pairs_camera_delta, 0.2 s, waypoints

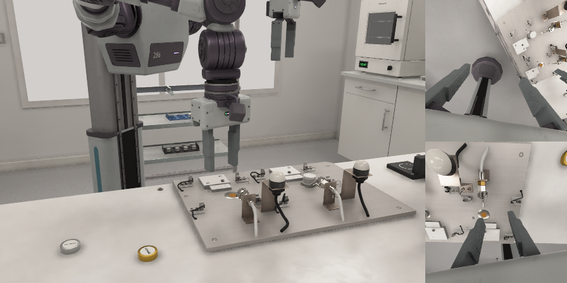R 17 50 723, 1 96 30, -84 17 -52, 46. L 181 -225 933, 0 95 30, -47 26 -84, 104. Camera 344, 0 -96 -29

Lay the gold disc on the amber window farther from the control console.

R: position x=-43 y=+18 z=-40 rotation rx=+0.1 ry=-0.4 rz=+0.1 | L: position x=+1 y=+0 z=+0
